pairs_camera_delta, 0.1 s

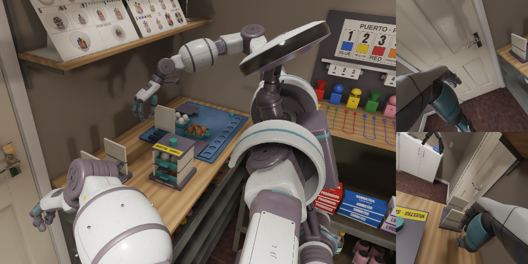R -249 -73 1398, -10 88 46, -76 24 -61, 20, tips 22 38 153, 29 78 155, 6 78 155. L -338 254 769, -6 86 51, 96 20 -22, 119, tips 22 14 152, 30 -130 154, 6 -130 154. Base. Camera 931, 5 -86 -51

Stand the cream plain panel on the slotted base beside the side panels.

R: position x=+43 y=-30 z=+20 rotation rx=+0.5 ry=+5.7 rz=+1.9 grip=+1 thumb thumb_x=+0 thumb_y=+0 thumb_z=+0 middle middle_x=+0 middle_y=+0 middle_z=+0 | L: position x=+0 y=-1 z=+0 rotation rx=-0.2 ry=+0.0 rz=+0.0 | base forward=+0 left=+0 turn_left=+0.0
